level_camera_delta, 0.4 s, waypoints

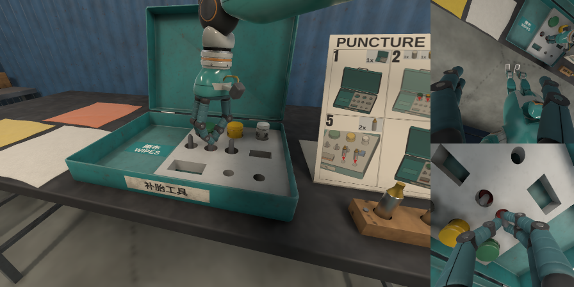R -7 185 377, -6 100 -2, -81 -6 -59, 1, tips 0 -8 145, 12 10 147, -12 9 147. L -301 -237 221, 0 100 0, 98 0 20, 126, tips 0 75 145, 12 -74 147, -12 -74 147. Base. Head -11 29. Camera 247, 0 48 88, 100 0 0

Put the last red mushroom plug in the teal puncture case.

R500507500500500500499t500504498i500498499m500497499 L500500500 B500500500 E500500
